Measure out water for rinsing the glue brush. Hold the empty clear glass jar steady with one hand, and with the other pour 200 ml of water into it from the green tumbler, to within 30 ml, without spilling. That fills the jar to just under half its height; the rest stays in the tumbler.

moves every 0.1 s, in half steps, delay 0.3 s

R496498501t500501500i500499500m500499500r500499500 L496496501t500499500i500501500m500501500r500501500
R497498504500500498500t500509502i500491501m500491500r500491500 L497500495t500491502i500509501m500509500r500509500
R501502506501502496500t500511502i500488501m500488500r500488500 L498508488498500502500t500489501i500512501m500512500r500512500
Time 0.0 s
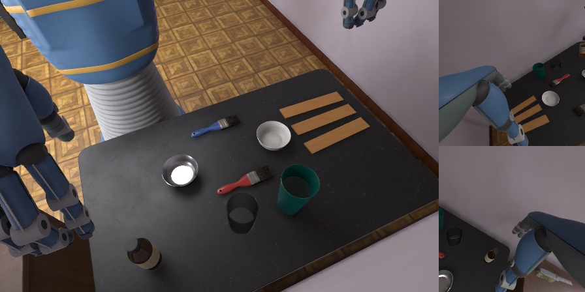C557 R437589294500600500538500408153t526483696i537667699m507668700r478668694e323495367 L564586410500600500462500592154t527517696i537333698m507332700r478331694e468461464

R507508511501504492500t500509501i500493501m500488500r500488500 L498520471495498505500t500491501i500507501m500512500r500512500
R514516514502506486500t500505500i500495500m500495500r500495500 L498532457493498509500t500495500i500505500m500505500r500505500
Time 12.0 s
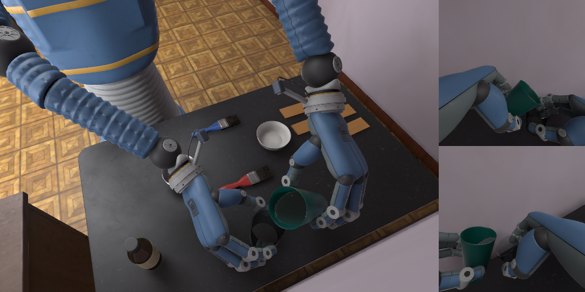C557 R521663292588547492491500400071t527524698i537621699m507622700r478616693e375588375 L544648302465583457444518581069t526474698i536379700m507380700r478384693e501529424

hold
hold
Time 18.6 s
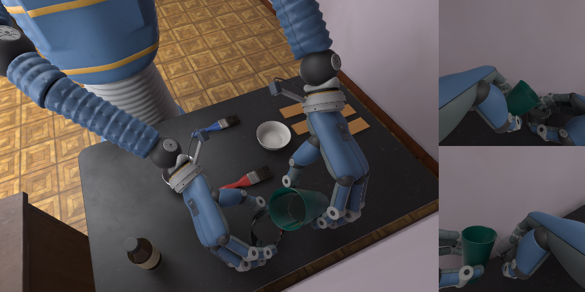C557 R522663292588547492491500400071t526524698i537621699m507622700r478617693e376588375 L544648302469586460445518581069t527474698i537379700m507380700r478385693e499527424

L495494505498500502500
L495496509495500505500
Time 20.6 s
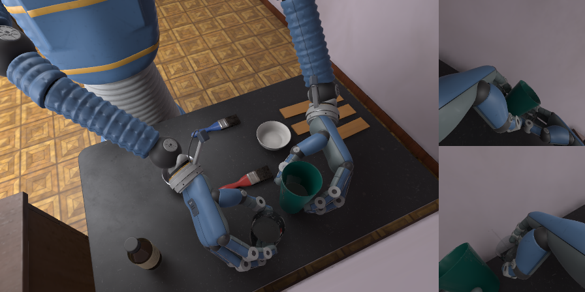C557 R522663292588547492491500400071t527524698i537621699m508622700r478617693e375588375 L543655314427527437435502576069t527474698i537379700m507380700r478385693e525564439

hold
hold
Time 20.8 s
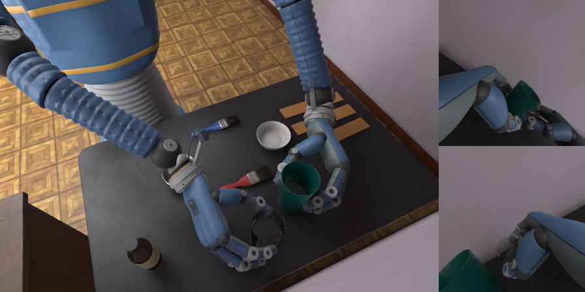C557 R522663292588547492491500400071t527524698i537621699m508622700r478617693e375588375 L543660316427525436434501575069t527474698i537379700m507380700r478385693e525568440

hold
R491494505t501516498i499491499m500494498r500499500 L497496504t501483498i500510499m500506499
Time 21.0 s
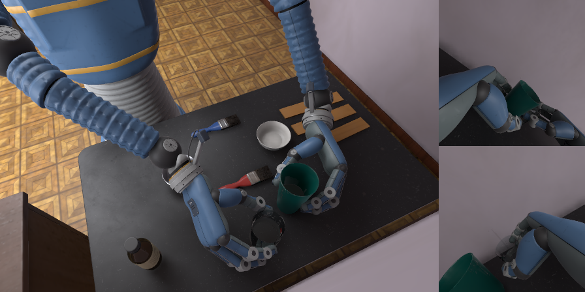C557 R522663292588547492491500400071t527524698i537621699m508622700r478617693e375588375 L543662316427525436434501575069t527474698i537379700m507380700r478385693e525571440

Rt500505500i500497500m500498500r500499500 Lt500495500i500503500m500502500r500501500
R489492505t500499500i500501500m500501500r500501500 L499494506t500501500i500499500m500499500r500499500
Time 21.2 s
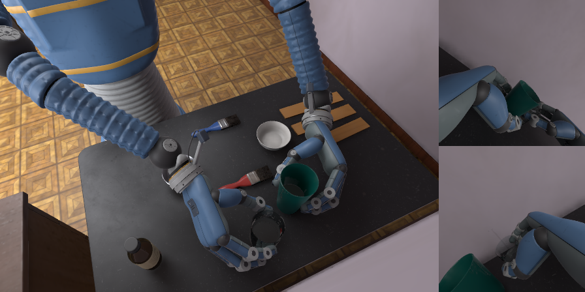C557 R522663292588547492491500400071t527524698i537621699m508622700r478617693e375588375 L543662316428525436434501575069t527474698i537379700m507380700r478385693e525571440

R489490505t500498500i500502500m500502500r500503500 L501492506t500502500i500498500m500498500r500497500
R483484504t500497500i500504500m500504500r500504500 L507488511t500503500i500497500m500496500r500496500
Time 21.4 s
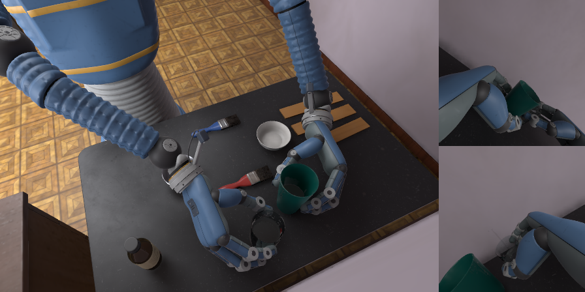C557 R521663292588547492491500400071t527524698i537621699m508622700r478617693e375588375 L543662316428525436434501575069t527474698i537379700m507380700r478385693e525571440

R477476503t500496500i500505500m500505500r500506500 L512484516t500504500i500495500m500495500r500494500e494514499
R465462503t500489500i500513500m500513500r500518500 L523476525t500512500i500487500m500487500r500482500
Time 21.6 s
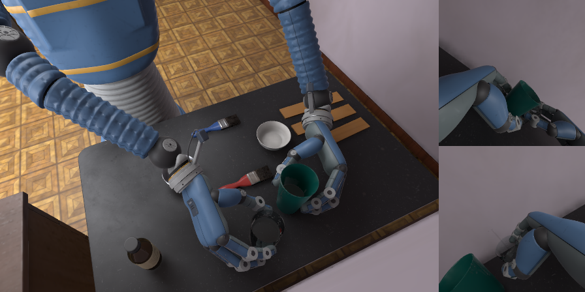C557 R521663292588547492491500400073t526523698i537622700m508622700r478617693e375588374 L543662316428525436434501575071t527476698i537378700m507379700r478385693e525571440

R455448506t500483500i500520500m500519500r500525500e458468458 L531472535t500518500i500481500m500480500r500475500
R445426506t500479500i500523500m500523500r500527500 L546464547t500523500i500476500m500477500r500472500
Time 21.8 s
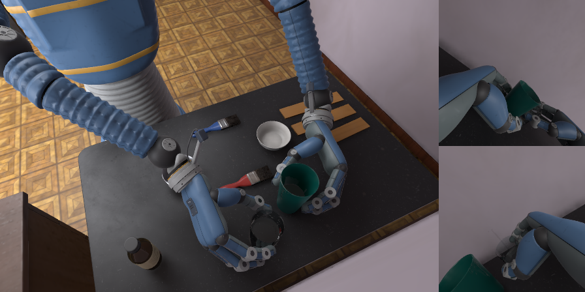C557 R521663292588547492491500400076t526522698i537624700m508624700r478619693e374587373 L544662316428525436434501575074t527477698i537377700m507377700r478382693e525571441

R438406507i500517500r500518500 L557458557t500516500m500482500r500481500
R438390507 L565454566
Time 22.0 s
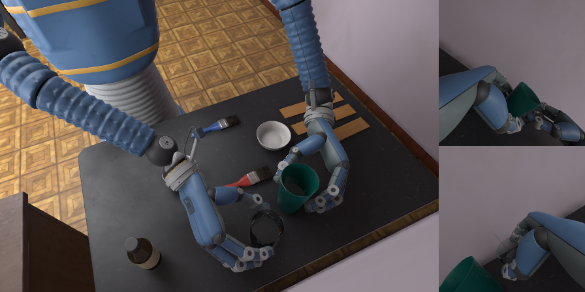C557 R519661292588547491490500400081t526520698i537626700m508627700r478622693e371584370 L545661317428525436434501575079t527479698i537374700m507375700r478379694e526569441

R444382508 L571458569
R455388506 L565464566
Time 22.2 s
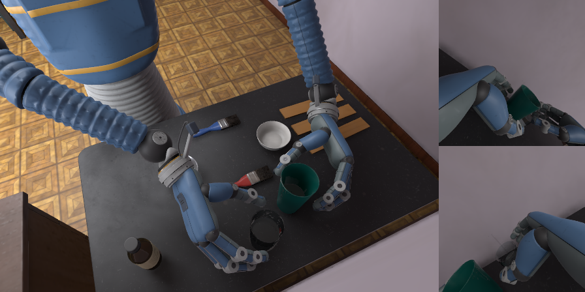C557 R515656292588547490489499401113t526505698i537644700m508644700r478644694e366580366 L549659321428525435434501575112t527495698i537357700m507357700r478357694e527567443

R465400505 L559470557500500500500t500499500
R475422505 L542478542
